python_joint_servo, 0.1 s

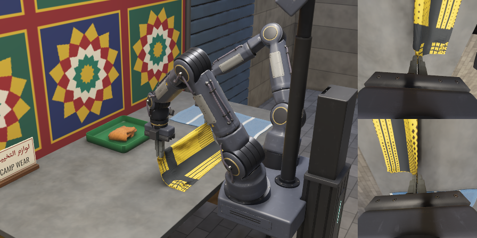R joints 12 26 17 106 -34 56 -65, 437 -228 918, -1 0 -100, 100 0 -1, 2. L joints -14 29 -1 106 -24 53 -61, 434 145 917, -1 0 -100, -100 0 1, 3. Torso joints 490. Base. Camera -469 1388 1714, 51 -77 -39, -83 -55 1
right.servo_j([0.203, 0.446, 0.292, 1.853, -0.587, 0.979, -1.142])
right.gripper.move(0.002)
left.servo_j([-0.244, 0.505, -0.020, 1.853, -0.420, 0.916, -1.059])
left.gripper.move(0.003)
torso.move(0.490)
base.move(0.000, 0.000, 0.000)

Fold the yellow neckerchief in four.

right.servo_j([0.191, 0.590, 0.265, 1.724, -0.630, 0.957, -1.140])
right.gripper.move(0.000)
left.servo_j([-0.203, 0.644, -0.025, 1.720, -0.428, 0.889, -1.094])
left.gripper.move(0.004)
